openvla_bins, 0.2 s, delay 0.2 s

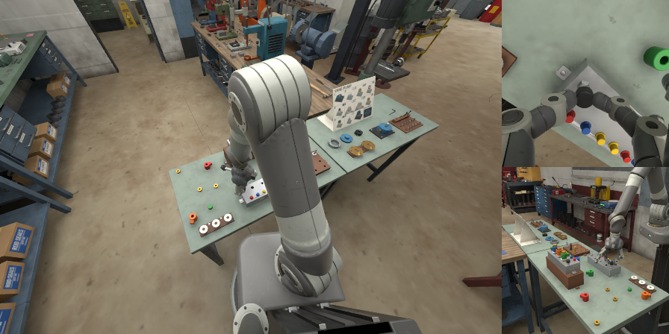R -38 102 869, 2 56 83, 37 -78 51, 17, tips 0 -22 175, 30 98 175, 0 18 177, -30 95 176. Base. Camera 866, 0 -59 -81

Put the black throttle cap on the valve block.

128 130 131 128 128 128 3 128 128 128 128 128 128 128 127 128 128 128 128 128 128 128
